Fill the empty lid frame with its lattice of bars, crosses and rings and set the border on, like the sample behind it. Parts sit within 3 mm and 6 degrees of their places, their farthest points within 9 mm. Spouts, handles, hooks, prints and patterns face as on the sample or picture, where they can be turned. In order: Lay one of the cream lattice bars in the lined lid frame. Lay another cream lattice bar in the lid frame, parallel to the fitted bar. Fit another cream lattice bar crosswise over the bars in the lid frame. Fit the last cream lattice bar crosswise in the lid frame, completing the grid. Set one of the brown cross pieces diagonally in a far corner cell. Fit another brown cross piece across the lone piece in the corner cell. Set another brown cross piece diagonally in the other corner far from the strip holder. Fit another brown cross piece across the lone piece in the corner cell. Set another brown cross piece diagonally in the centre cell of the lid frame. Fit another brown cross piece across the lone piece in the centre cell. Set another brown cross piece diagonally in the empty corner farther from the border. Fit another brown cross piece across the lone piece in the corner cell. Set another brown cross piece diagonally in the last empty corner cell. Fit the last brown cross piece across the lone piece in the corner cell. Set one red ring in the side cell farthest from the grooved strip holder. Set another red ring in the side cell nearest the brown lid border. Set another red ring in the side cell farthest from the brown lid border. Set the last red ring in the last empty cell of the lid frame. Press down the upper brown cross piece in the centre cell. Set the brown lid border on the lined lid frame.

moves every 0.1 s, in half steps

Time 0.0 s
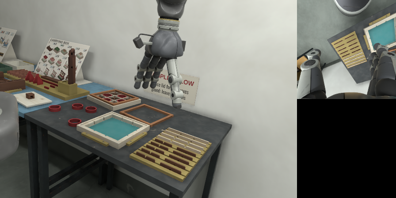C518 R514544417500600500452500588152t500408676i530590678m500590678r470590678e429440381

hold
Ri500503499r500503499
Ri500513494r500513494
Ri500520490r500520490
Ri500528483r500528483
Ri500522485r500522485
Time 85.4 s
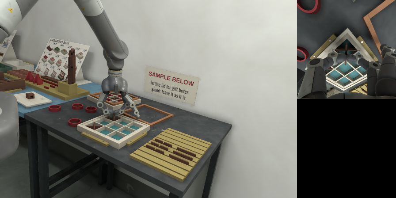C518 R472599491504600501597496524000t500487658i530605671m500508660r470605671e428461432

R500500498500502500500
hold
hold
R499502506490500500500
R500504512482502499500
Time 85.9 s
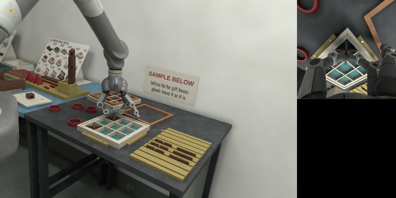C518 R472599492503600496597498523000t500487658i530605671m500508660r470605671e427463434

R499506514484502499500
R499506506489500498500
R498506502
R499506504500500500500
R500506500504500501500
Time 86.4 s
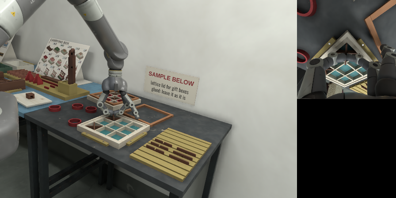C518 R471600493504599489597498523000t500487658i530605671m500508660r470605671e426467439

R502506498508500500500
R502506498511500496500
R500510498511500492500
R497510496506500491500
R500508498504500491500
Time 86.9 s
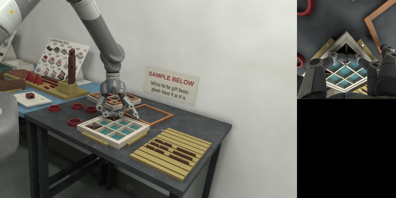C518 R472603493510600497597491522000t500487658i530605671m500508660r470605671e425465437

hold
hold
hold
hold
Rt500501499m500498499
R500496500500498500500t500500499m500499500
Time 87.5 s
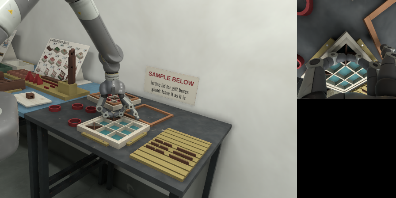C518 R472603493511599498597490522000t500487658i530605671m500508660r470605671e424464437

R500488500500494500500t500498500m500502500
R500482500500484500500t500494500i500506497m500507500r500506497
R500486498502452502500i500512492m500508500r500512492
R500494498502418502500i500514490r500514490
R502496498502402502500i500512491m500503500r500512491
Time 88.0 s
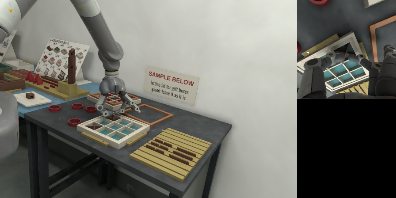C518 R472600493510599503583490555010t500482658i530615665m500515660r470615665e428461432

R500498498502400502500i500508493r500508493
R500500498503402504500i500505496r500505496
R502500500501402504500
R502502500493402503500i500502498r500504496
R500506502488408502500r500502498
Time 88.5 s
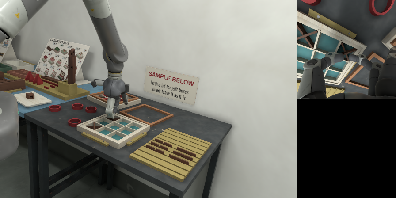C518 R472600493502600508503492600012t500481658i530624657m500516660r470623658e442461423

R500514502492444501500r500502498
R500522500496482503500i500504496
R500520500i500505496
R500514500
R500510500i500503497r500503497
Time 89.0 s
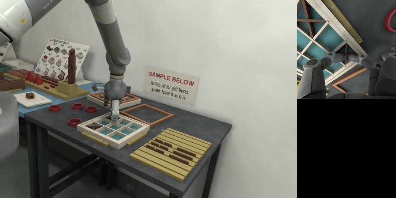C518 R472604493499600504477496597011t500482657i530624657m500516660r470623659e447465425

R500510500
hold
hold
R500500500t500497502m500503500
R500492500t500496502
R500488498t500496502m500502500
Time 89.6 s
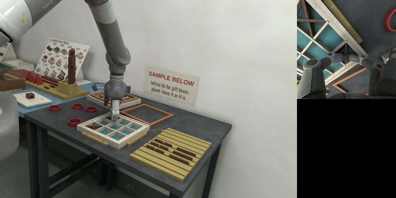C518 R472603493499600504478496597014t500480658i530625656m500518660r470622659e447465425

R500484498t500498501
R502482498t500501500
R507480493500502500500t500501499
R516480479502508500500
R528482464502514500500
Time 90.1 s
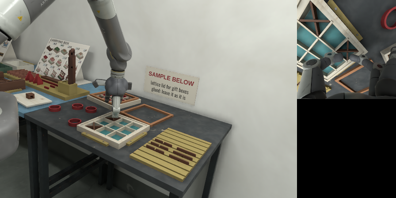C518 R473598491499600505480495598016t500479658i530625656m500519660r470622659e446462421

R545488445502522500500
R558494428502528500500
R569498414502532502500
R574500407502534502500
R578500404502536500500
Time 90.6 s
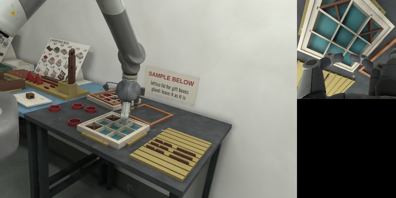C518 R490597471500600507507493600016t500480658i530625656m500519660r470622659e449457410

R577500402502536500500
R577500402502536500500
R576502406502536500500
R567508414502534498500
R557518426502528498500
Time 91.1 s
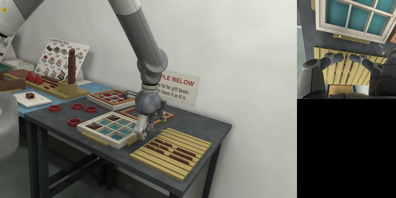C518 R510597445504600509540490591016t500480658i530625656m500519660r470622659e455456398

R544522443500522500500
R533520459500514500500
R520516476500508498500
R512510488500504498500
R503506495
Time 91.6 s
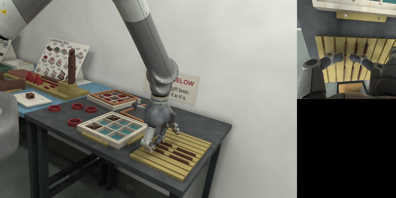C518 R518602435505599509551490585016t500480658i530625656m500519660r470622659e460458395

hold
R500500500
hold
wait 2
R498506500500502500500t500504500m500495500r500503497
R498510500
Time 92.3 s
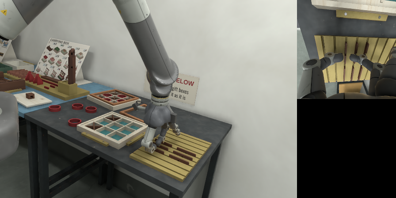C518 R519603435505599509552490585014t500480658i530625656m500518660r470622659e460459396

R498510500502502500500t500504500m500495500
R500508500t500504500m500495500r500503497
Rm500495500
Rt500504500m500495500
Rt500504500m500495500
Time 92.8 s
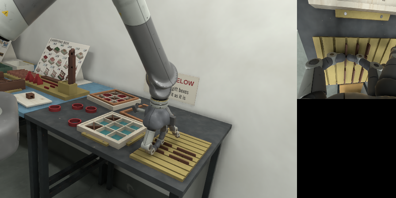C518 R519605435505599509553489584001t500486658i530625656m500510660r470621660e461460396

R500500500t500504500
Rt500500499i500499501m500499499
Rt500501498i500496504m500496497r500502498
Ri500493506m500495497r500497502
R500498500t500502499i500493506r500495504
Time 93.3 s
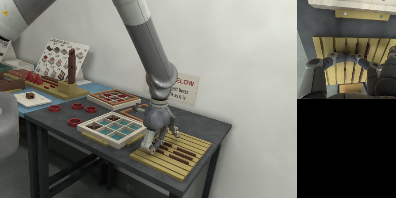C518 R519605435506599510553489584000t500487658i530623658m500508660r470620661e461460396

R500494500i500492506r500496503
R496488503500498500500i500492506r500499501
R493482507498496500500i500492506m500497499
R483476517498490500500t500502499m500498499r500503498
R471472528498484500500i500498501r500503498
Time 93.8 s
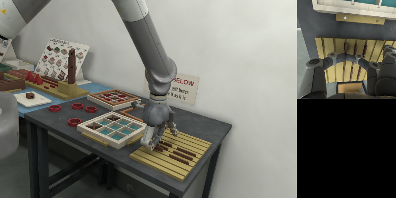C518 R517601437505599509549490586000t500486658i530611668m500508660r470613667e458457396

R455470541498474500500i500501499m500497499
R439474556496466503500i500501499r500502498e467484518
R429484568496460503500i500500499e469490528
R423496576496456501500i500499500r500501499e477496531
R421500576496456501500r500497502
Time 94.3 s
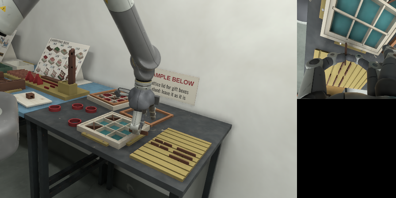C518 R500595453502600507518493598000t500486658i530610668m500508660r470616664e450454401

R420500574496456501500r500496503
R427500569496460501500t500503499i500499501m500497498r500496503
R438502559496466501500i500498502m500496498r500496502
R452506546498472500500i500497502r500497502
R466512533500480502500i500497502r500497502
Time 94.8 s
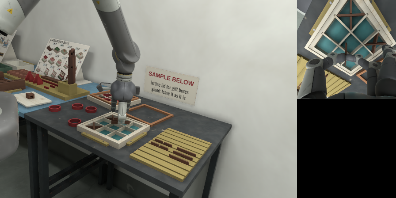C518 R481596470500600504483496598000t500487658i530608669m500508660r470610668e446455409

R479514520500488502500m500497498r500497502
R490512510i500501500r500498501
Ri500502499r500500499
R500502500500500500500i500502498r500502499
Ri500502499r500503498
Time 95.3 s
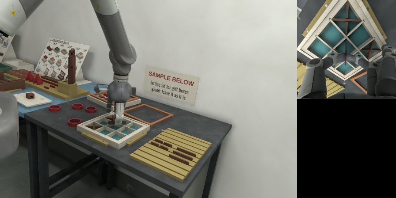C518 R478599473499600503478496597000t500487658i530608669m500508660r470608669e447457412

Ri500502499
R498500498500500498500
R493502497501498494500
R487504498502498489500i500500499
R490504500504498489500
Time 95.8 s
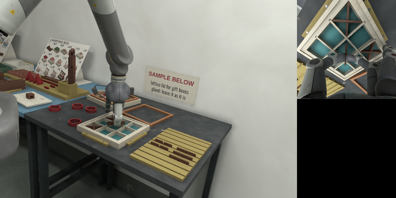C518 R477599472503600504476497597000t500487658i530610668m500508660r470610668e444455413

R492506500502500491500
R495506497i500501500
R498506498500500500500
R502506500499500504500
R502506500500500508500
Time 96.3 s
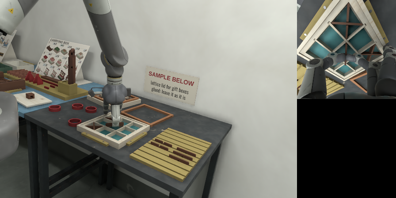C518 R476601472505600505476497597000t500487658i530611668m500508660r470610668e443455414

R502508500502500510500
R502510500506500509500t500502499
R502510500507500507500
R500508500505500505500
hold
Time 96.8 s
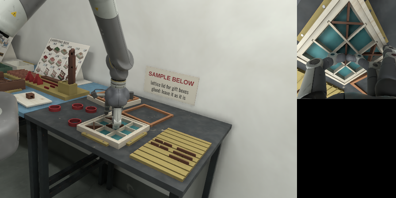C518 R476603472498600509477491597000t500487658i530611668m500508660r470610668e449457411

R500502500
R500502500502500500500
hold
hold
R500500500m500497499
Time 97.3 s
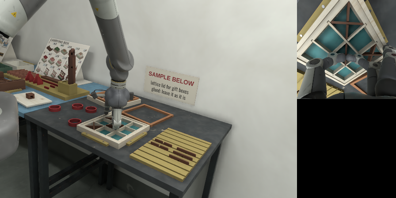C518 R476603472498600510477490597000t500487658i530611668m500508660r470610668e449457410

R500496500t500501500m500499500
R500488500500504500500t500499500m500501500
R500482500500516500500t500495500i500503498m500506500r500503498
R500486498500550500500t500494500i500508494m500508500r500509494
R500494498500582500500i500510492r500511492
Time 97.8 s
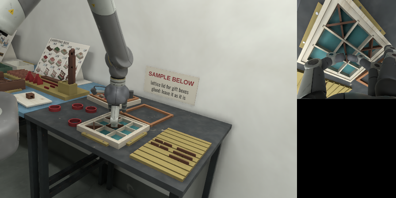C518 R476600472500600510495490599005t500484658i530614666m500512660r470614666e446455410

R498498500500596500500i500509492m500504500r500509493
R500498500500598500500i500507494r500506495
R500498500500600500500
R500500500500600500500r500503498
R500502500497598505500
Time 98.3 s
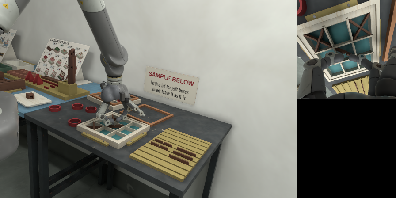C518 R476600472507600505583491555012t500481658i530624657m500516660r470625657e433454419

R502506500494592509500
R502514502495556507500r500501499
R500522500498518502500
R500520498
R500516500
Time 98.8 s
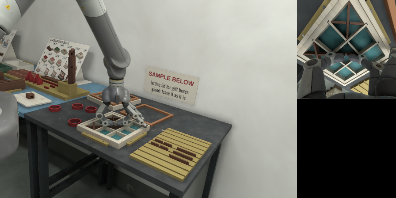C518 R477603472504600501597496523011t500482657i530624657m500516660r470623658e432458426

R500512500
hold
hold
R500502500t500497502m500502500
R500492500t500496503m500503501
R500488498
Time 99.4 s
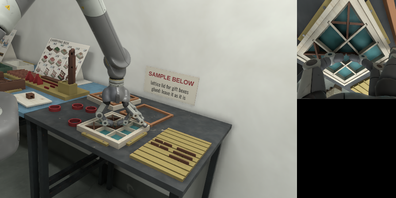C518 R477603472504600501597496523015t500480658i530624657m500518660r470623658e431457425

R500486498t500498501m500501500
R504484497t500500499
R509480494500496500500t500501499m500499500
R519480484500492500500
R532482474500488500500
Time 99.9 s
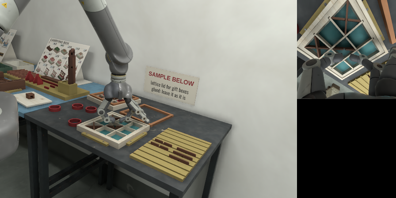C518 R480598469504600501596495528015t500479658i530624657m500518660r470623658e431455422

R549488460502482498500
R566492449502478498500
R578496439500474498500
R585500433500470498500
R586500429502468498500
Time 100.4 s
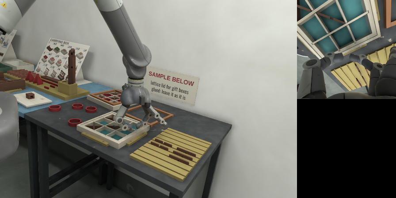C518 R499597454506600503586494550015t500480658i530624657m500518660r470623658e441454413

R586500429502470498500
R586500429502470498500
R587500431502468498500
R588500428502468498500
R587500431502470498500
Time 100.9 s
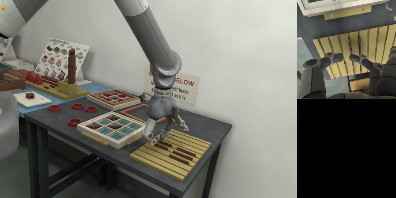C518 R524597434506600506567491573015t500480658i530624657m500518660r470623658e456457400

R578510437502474500500
R567518447502476500500
R551522460502482498500
R537520471502488498500
R521514482502492498500
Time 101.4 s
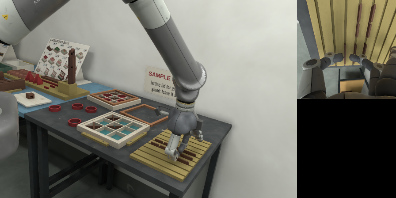C518 R538601423505599509553490584015t500480658i530624657m500518660r470623658e468464390

R510510490500496498500
R503506495
hold
R500500500500500500500
hold
Rt500504500m500496500
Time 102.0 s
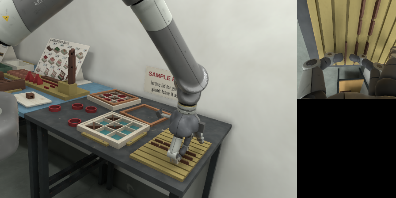C518 R539602422506599509552490585015t500480658i530624657m500518660r470623658e469465390

R498506502t500505500m500495500
R498512502500502500500m500495500
R498512500t500504500m500495500
R500508500t500504500m500495500
R500504500t500504500m500495500
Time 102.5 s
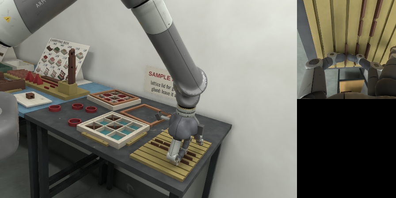C518 R539605422505599509553490584001t500486658i530624657m500510660r470623658e470466390

Rt500504500m500496500
Rt500500499m500498499r500501499
Rt500501498i500495504m500495497r500499501
Ri500493506m500495496r500494505
Rt500503498i500492506m500494497r500492506
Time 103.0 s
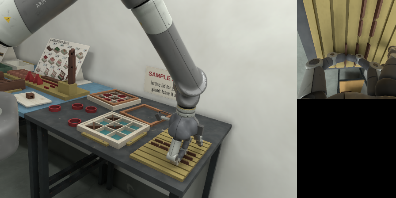C518 R539605422506599509553490584000t500486658i530619661m500508660r470620661e470466390

Ri500492506m500495498r500492506
R500498500i500492506m500497499r500493505
R500496500t500503499i500492505r500492505
R496490503i500492505
R491482506500502500500i500492505r500494503
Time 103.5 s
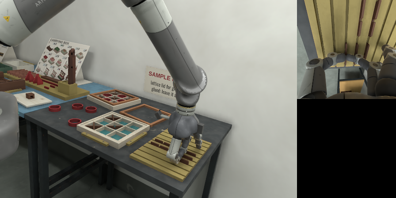C518 R539603423506599509553490584000t500487658i530607669m500508660r470608669e469466390

R480474514500508500500i500496503r500495503
R468472524500512502500
R452470539498518502500
R436472551498524502500
R422484560498526502500r500501499
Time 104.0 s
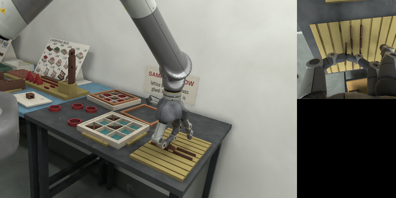C518 R526596432506600507566491574000t500487658i530604672m500508660r470604672e460458395

R417496565496528503500
R415500567496532503500
R413500569498532502500
R413500567498530502500
R415500567498530502500
